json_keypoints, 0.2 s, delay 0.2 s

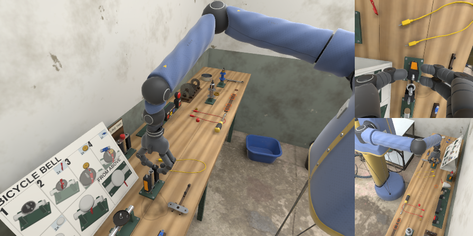R 695 100 92, 2 0 -100, -99 -14 -2, 27, tips 0 -26 158, 15 23 161, -15 24 160. Base. Camera 333 610 736, 39 -75 -54, -88 -47 2
{"arm": {"points": [692.5, 100.7, 211.5, 718.1, 103.7, 92.0, 671.8, 97.1, 91.1], "thumb": [0.0, -25.6, 158.5], "index": [15.2, 23.5, 160.6], "middle": [-15.2, 23.6, 160.4]}, "base": [0.0, 0.0, 0.000]}

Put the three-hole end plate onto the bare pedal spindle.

{"arm": {"points": [670.4, 109.7, 272.0, 693.4, 116.8, 152.4, 651.8, 101.8, 151.7], "thumb": [0.0, -23.6, 158.5], "index": [15.2, 22.5, 159.6], "middle": [-15.2, 22.6, 159.4]}, "base": [0.1, 0.0, 0.000]}
